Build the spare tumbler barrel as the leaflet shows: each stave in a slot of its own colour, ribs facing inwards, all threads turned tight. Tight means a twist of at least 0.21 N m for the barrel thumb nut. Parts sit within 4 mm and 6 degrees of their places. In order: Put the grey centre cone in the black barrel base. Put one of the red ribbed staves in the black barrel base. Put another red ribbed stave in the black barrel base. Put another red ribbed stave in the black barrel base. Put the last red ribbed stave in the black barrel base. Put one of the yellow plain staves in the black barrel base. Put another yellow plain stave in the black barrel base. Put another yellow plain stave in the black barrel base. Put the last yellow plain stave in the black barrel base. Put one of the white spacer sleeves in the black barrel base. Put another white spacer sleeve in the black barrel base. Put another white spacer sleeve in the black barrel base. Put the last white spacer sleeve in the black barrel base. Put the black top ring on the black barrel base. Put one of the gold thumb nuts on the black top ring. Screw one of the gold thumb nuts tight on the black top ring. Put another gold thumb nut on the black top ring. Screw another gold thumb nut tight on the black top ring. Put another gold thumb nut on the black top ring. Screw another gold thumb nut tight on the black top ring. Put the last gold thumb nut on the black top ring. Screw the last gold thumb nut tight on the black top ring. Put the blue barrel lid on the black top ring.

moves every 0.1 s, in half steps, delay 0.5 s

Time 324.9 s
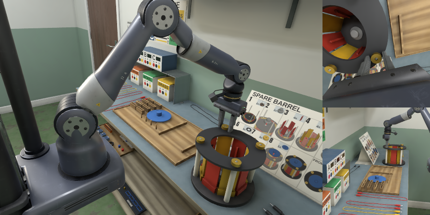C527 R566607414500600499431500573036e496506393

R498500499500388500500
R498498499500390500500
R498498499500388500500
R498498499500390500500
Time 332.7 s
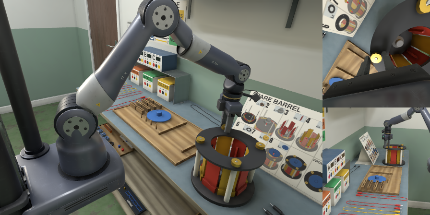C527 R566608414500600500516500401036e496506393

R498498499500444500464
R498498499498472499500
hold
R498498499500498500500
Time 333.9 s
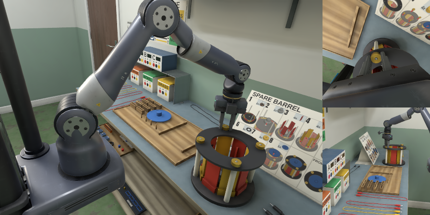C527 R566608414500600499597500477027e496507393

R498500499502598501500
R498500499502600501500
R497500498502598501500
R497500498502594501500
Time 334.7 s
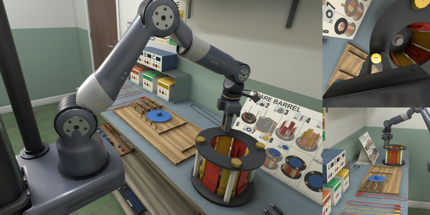C527 R566608414500600500487500401027e496506393

R497500498502536501500
R497500498500536500500
R497500498500538500500
R497500498500536500500
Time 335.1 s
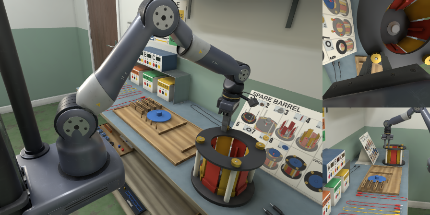C527 R566608414500600499441499419027e496506393

R498498499500494500500
R498498499500480500500
hold
hold
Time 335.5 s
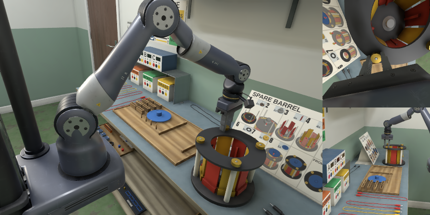C527 R566608414500600499421500438027e496506393

hold
R498498499500508500500
R498498499500516500500
R498498499500514500500
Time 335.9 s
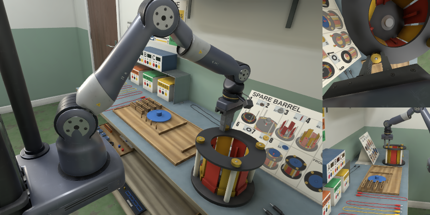C527 R566608414500600499420500440027e496507393

hold
hold
R498498499502514501500
R498500499502522501500
R498500499500518500500
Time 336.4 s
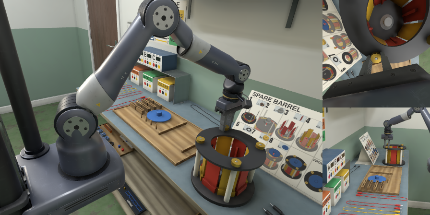C527 R566608414500600499417500445027e496507393

hold
hold
R498500499500502500512
hold
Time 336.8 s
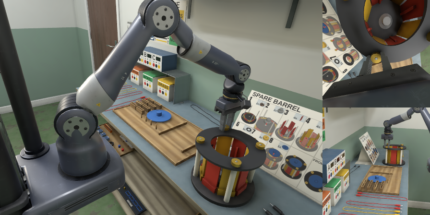C527 R566608414499600500413499451027e496507393

hold
R498498499
hold
hold
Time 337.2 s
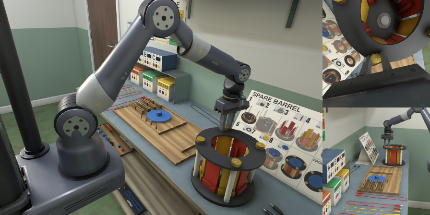C527 R566608414499600500411499455027e496507393

R497478500
R494458505
R480450525501504498500
R465454549500510500503
R451470568500514500500
R447490578500514500500
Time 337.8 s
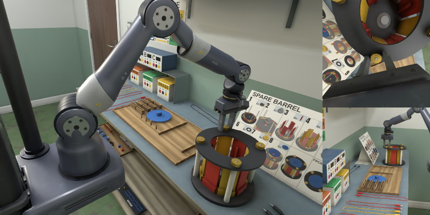C527 R566608414499600500411499455039e496507393

R448506576500514500500
R452516571502514501500
R445528577502514501500
R438540591502516501503
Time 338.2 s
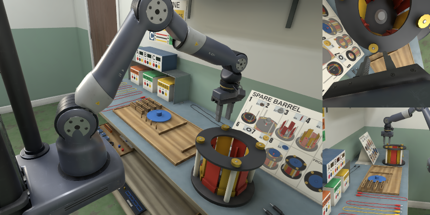C527 R562599420500600500409500459042e491503394

R434544596500518500500
R433544597500518500500
R432544599502518501500
R433544597503518500500
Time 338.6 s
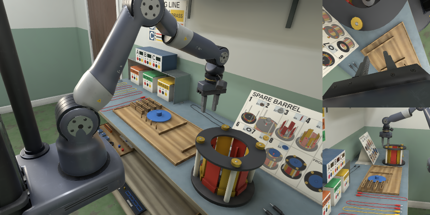C527 R551599436500600500405500469042e485501401

R433544597503518500500
R434544596502518501503
R434544596502518501500
R433544597500518500504
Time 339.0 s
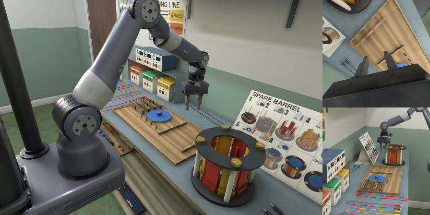C527 R537608457500600499402500481045e483504412

R434544596500518500500
R438544591503516500500
R445542577503514500500
R457538560502512501500
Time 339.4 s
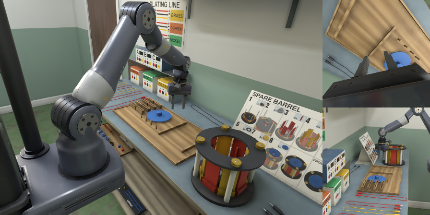C527 R523618479500600500400500495045e480511425

R472534539502508501500
R485528521
R493514507
hold
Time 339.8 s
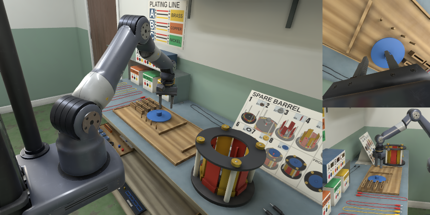C527 R509629500500600499400500508049e475521440

hold
hold
hold
hold
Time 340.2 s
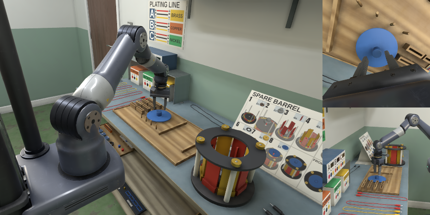C527 R503637510500600500401500514049e473529447

R502498497
R503496495
hold
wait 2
R499516494500502500500
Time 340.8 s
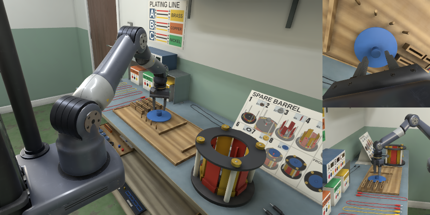C527 R502637510500600500401500514049e473530447

R497532493
R499538494
R500532497
R500518497
hold
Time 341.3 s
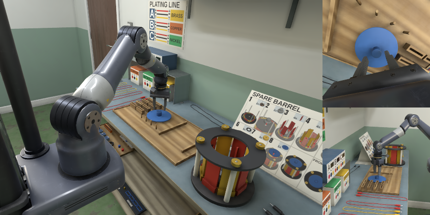C527 R503637510500600500401500514049e473530447

hold
R500496497500500500460
R500498497500500500460
R500498497500500500460
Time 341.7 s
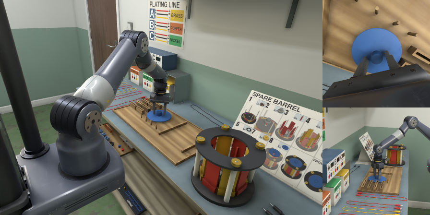C527 R503645509500600500401500515049e474534449

R500498497500500500460
hold
hold
hold
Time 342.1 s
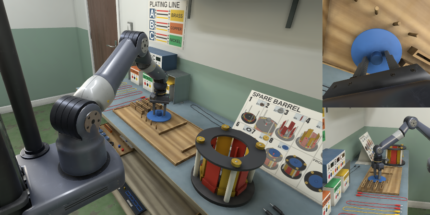C527 R503645509500600500401500515045e474534449

hold
R500476497
R502454494
R511430478501498498500
R521416456
R534420428500498500500
R546432405
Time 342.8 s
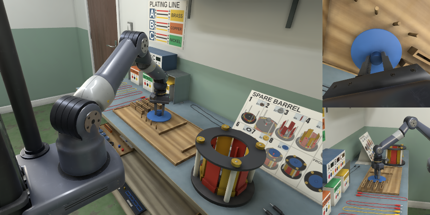C527 R502645509500600500401500515030e474534449

R551444394499496502500
R555446389
R555450389500496500500
R553450391
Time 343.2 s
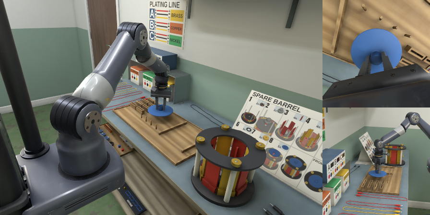C527 R505632505501600500401500514030e473524443

R553450391498496499500
R555450389498496499500
R553450391498496499500
R553450391
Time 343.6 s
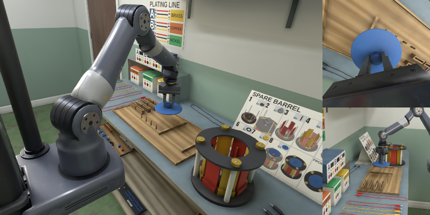C527 R515619483500600500401500512030e476510428

R555450392500496500500
R553452391
R550460398498496499500
R547472406
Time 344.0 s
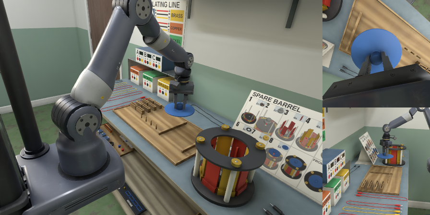C527 R527609460500600500400500509030e477501412

R550488403498498499500
R554500393500496500500
R556504387500496500500
R555506389498496499500
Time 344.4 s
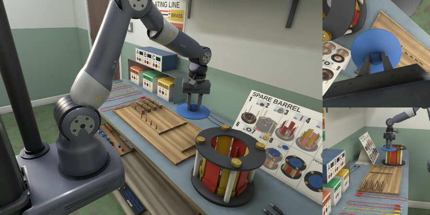C527 R538599437500600501400500507030e477496399

R548504402
R539504417498498499500
R529502439500498500500
R519500460
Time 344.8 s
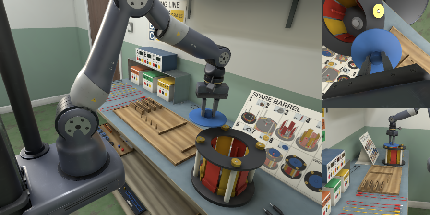C527 R549596415500600500400500504030e480495390

R510498480
R502498494
hold
hold
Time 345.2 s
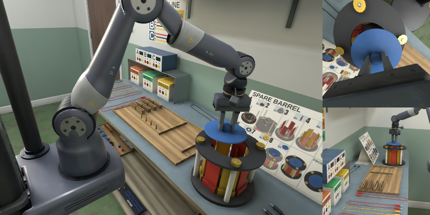C527 R560597394500600500400500502030e486498383

hold
hold
R499498502
R498498503
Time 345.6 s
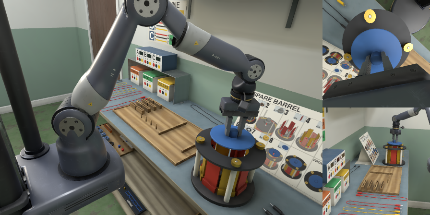C527 R562597388500600500400500501030e488499381

hold
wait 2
R498500499
R498504499
R498508499
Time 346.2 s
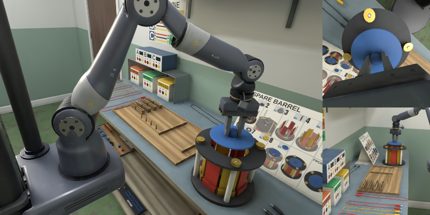C527 R562597389500600500400500501030e488499381

R498508499
R497508498
R497508498
R498508499
R498510499
R498510499
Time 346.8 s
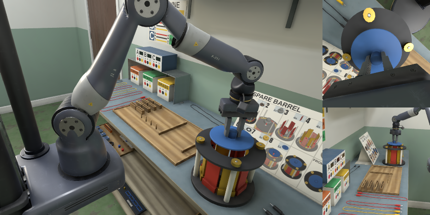C527 R562599389500600500400500501030e488499381

R498508499
R498506499
R498508499
R498508499
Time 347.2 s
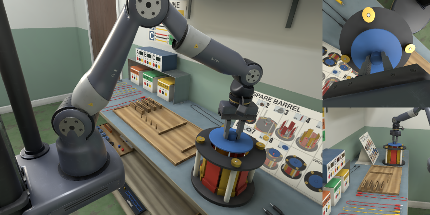C527 R562601389500600500400500501030e489500381

R498508499
R498508499
R498508499
R498506499
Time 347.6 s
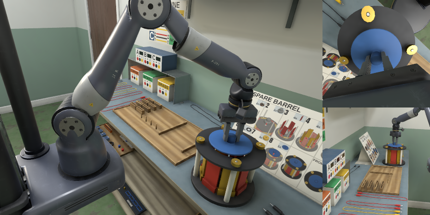C527 R562603389500600500400500501030e490500381

hold
R500500500500500500500
hold
hold
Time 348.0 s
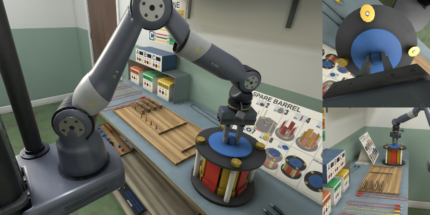C527 R562605388500600500400500501030e491501381

R498500499500500500513
hold
hold
hold
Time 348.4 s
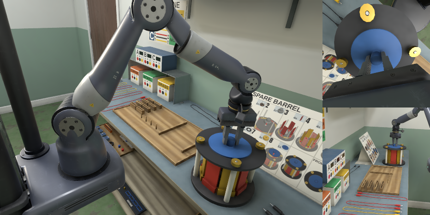C527 R562606388499600500400499501030e492502381

hold
hold
R497482500
R497460500
R497432498
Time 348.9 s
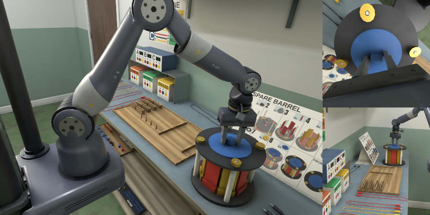C527 R562606388499600500400499501043e492502381

R490414493501500498512
R469414478
R449428461500500500522
R441448455
R444464458500500500509
R457476467
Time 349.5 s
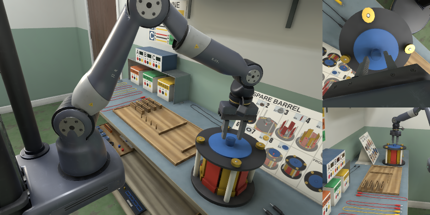C527 R562598388499600500400499501043e488499381

R470482476
R484492488
R495498497
hold
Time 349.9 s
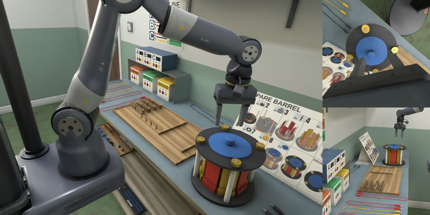C527 R553583382500600501400500501065e475492378

hold
hold
hold
hold
